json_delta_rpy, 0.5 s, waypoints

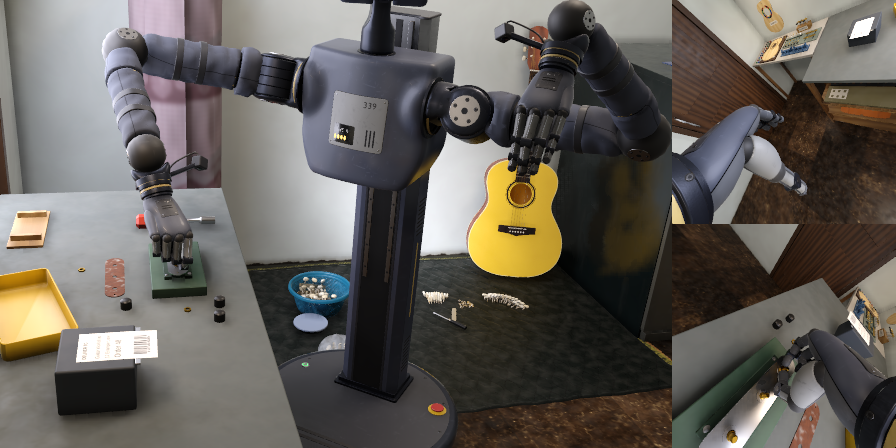R 506 -175 37, 0 -1 -100, 50 87 0, 2, tips 18 34 106, 18 57 108, 7 45 63, -10 42 56, -22 41 51. L 373 410 346, 0 0 -100, -100 0 0, 96, tips 15 12 123, 21 -106 124, 4 -106 125, -13 -107 122, -28 -104 102. Camera 1607 669 740, -83 -39 -40, -45 89 6

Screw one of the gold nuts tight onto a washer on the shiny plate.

{"right": {"position": {"x": 0.0, "y": -1.1, "z": -0.8}, "rotation": {"roll": -0.1, "pitch": 0.3, "yaw": -30.3}, "grip": 0.00, "thumb": {"thumb_x": 0.3, "thumb_y": 5.3, "thumb_z": -2.5}, "index": {"index_x": 1.2, "index_y": -6.7, "index_z": -3.6}, "middle": {"middle_x": 0.0, "middle_y": -0.5, "middle_z": 0.6}, "ring": {"ring_x": 0.2, "ring_y": 0.9, "ring_z": -0.9}, "little": {"little_x": 0.3, "little_y": 0.4, "little_z": -0.5}}, "left": {"position": {"x": 0.7, "y": -0.1, "z": 0.1}, "rotation": {"roll": 0.0, "pitch": 0.0, "yaw": 0.1}}}
